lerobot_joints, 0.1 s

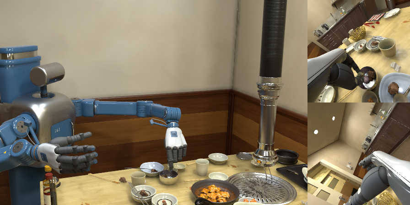R joints 23 80 -4 108 34 -20 145, 794 -555 1119, 74 64 18, 65 -76 -1, 136, tips 21 -16 175, 30 148 177, 6 149 178, -18 150 173, -40 147 146. L joints 89 28 -78 76 95 -62 -13, 872 28 808, 2 -5 -100, -52 85 -5, 0, tips 21 -57 177, 22 -96 178, 9 -62 99, -14 -58 88, -30 -56 79. Torso joints 71. Camera 1516 -1499 1568, -42 87 -25, 90 44 1
{"right_j1.pos": 23.4, "right_j2.pos": 79.9, "right_j3.pos": -4.2, "right_j4.pos": 107.5, "right_j5.pos": 34.3, "right_j6.pos": -20.0, "right_j7.pos": 144.7, "right_grip.pos": 100, "right_thumb_x.pos": 21.3, "right_thumb_y.pos": -15.5, "right_thumb_z.pos": 175.3, "right_index_x.pos": 29.9, "right_index_y.pos": 148.5, "right_index_z.pos": 177.0, "right_middle_x.pos": 5.7, "right_middle_y.pos": 149.2, "right_middle_z.pos": 177.9, "right_ring_x.pos": -17.8, "right_ring_y.pos": 149.7, "right_ring_z.pos": 172.7, "right_little_x.pos": -39.9, "right_little_y.pos": 147.0, "right_little_z.pos": 145.9, "left_j1.pos": 89.2, "left_j2.pos": 28.3, "left_j3.pos": -78.0, "left_j4.pos": 75.6, "left_j5.pos": 95.2, "left_j6.pos": -61.7, "left_j7.pos": -13.2, "left_grip.pos": 0, "left_thumb_x.pos": 21.4, "left_thumb_y.pos": -57.4, "left_thumb_z.pos": 176.6, "left_index_x.pos": 21.5, "left_index_y.pos": -95.8, "left_index_z.pos": 177.5, "left_middle_x.pos": 9.4, "left_middle_y.pos": -61.9, "left_middle_z.pos": 98.7, "left_ring_x.pos": -14.2, "left_ring_y.pos": -58.1, "left_ring_z.pos": 87.5, "left_little_x.pos": -30.1, "left_little_y.pos": -56.3, "left_little_z.pos": 79.1, "t1.pos": 71.0}

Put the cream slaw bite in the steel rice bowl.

{"right_j1.pos": 23.6, "right_j2.pos": 79.9, "right_j3.pos": -4.4, "right_j4.pos": 107.5, "right_j5.pos": 34.3, "right_j6.pos": -20.0, "right_j7.pos": 144.7, "right_grip.pos": 100, "right_thumb_x.pos": 21.2, "right_thumb_y.pos": -15.5, "right_thumb_z.pos": 175.3, "right_index_x.pos": 29.9, "right_index_y.pos": 148.4, "right_index_z.pos": 177.0, "right_middle_x.pos": 5.6, "right_middle_y.pos": 149.1, "right_middle_z.pos": 178.0, "right_ring_x.pos": -17.8, "right_ring_y.pos": 149.7, "right_ring_z.pos": 172.7, "right_little_x.pos": -39.9, "right_little_y.pos": 147.0, "right_little_z.pos": 145.9, "left_j1.pos": 88.7, "left_j2.pos": 28.5, "left_j3.pos": -78.2, "left_j4.pos": 76.2, "left_j5.pos": 94.5, "left_j6.pos": -61.1, "left_j7.pos": -13.1, "left_grip.pos": 0, "left_thumb_x.pos": 21.5, "left_thumb_y.pos": -58.9, "left_thumb_z.pos": 176.2, "left_index_x.pos": 21.5, "left_index_y.pos": -94.2, "left_index_z.pos": 177.2, "left_middle_x.pos": 9.3, "left_middle_y.pos": -61.9, "left_middle_z.pos": 98.5, "left_ring_x.pos": -14.7, "left_ring_y.pos": -57.7, "left_ring_z.pos": 87.8, "left_little_x.pos": -29.4, "left_little_y.pos": -56.2, "left_little_z.pos": 79.0, "t1.pos": 70.9}
